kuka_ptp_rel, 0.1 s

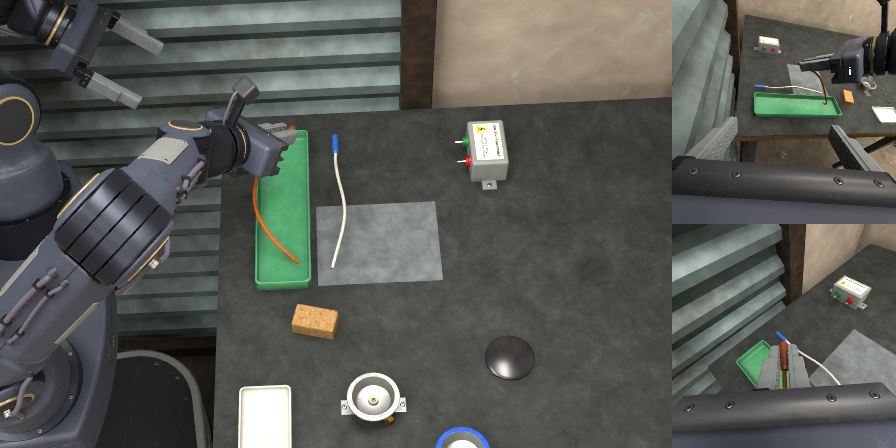R joints -18 39 28 117 55 -27 104, 456 125 155, 60 53 -60, 66 -75 0, 9. L joints 36 -38 -14 152 51 46 76, 273 242 197, 78 -33 -53, -31 -94 14, 110. Torso joints 483. Camera 405 -883 1376, 7 57 -82, 99 -17 -4

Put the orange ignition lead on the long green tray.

R: PTP_REL {A1 1.10, A2 3.37, A3 0.30, A4 -1.74, A5 -3.72, A6 2.13, A7 -0.97}
R: GRIP(0.0)
